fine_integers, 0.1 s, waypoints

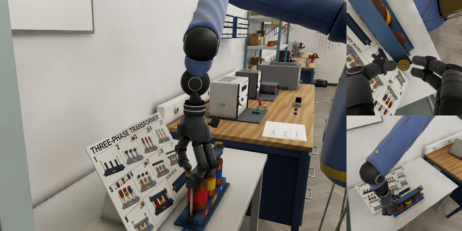R 477 215 163, 0 0 -100, -90 43 0, 31, tips 0 -27 158, 15 26 160, -15 26 160. Base. Camera 64 910 551, 55 -79 -26, -82 -57 1
47694,21526,16345,16740,-26533,-33,3073,0,-2749,15833,1517,2555,15986,-1517,2594,16007,0,0,0

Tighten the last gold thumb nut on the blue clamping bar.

47763,21694,16375,25688,-18124,-99,3149,0,-2756,15829,1517,2551,15968,-1517,2620,16013,-1,6,6
